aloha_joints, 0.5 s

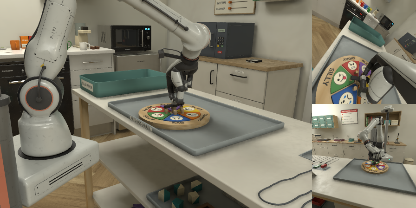R joints 48 12 109 19 78 -131, 469 -256 68, 0 1 -100, 75 66 0, 7, tips 25 46 154, 25 86 157, 9 62 97, -14 58 87, -30 57 79. Torso joints 376. Base. Camera -505 -677 366, 85 44 -28, 46 -89 1
[0.840, 0.206, 1.899, 0.339, 1.358, -2.284, 0.05, 0.025, 0.046, 0.154, 0.025, 0.086, 0.157, 0.009, 0.062, 0.097, -0.014, 0.058, 0.087, -0.030, 0.057, 0.079, 0.376, 0.000, 0.000, 0.000]

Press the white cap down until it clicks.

[0.842, 0.184, 1.859, 0.301, 1.417, -2.264, 0.16, 0.024, 0.036, 0.155, 0.024, 0.096, 0.156, 0.009, 0.062, 0.105, -0.014, 0.058, 0.093, -0.031, 0.056, 0.083, 0.376, 0.000, 0.000, 0.000]
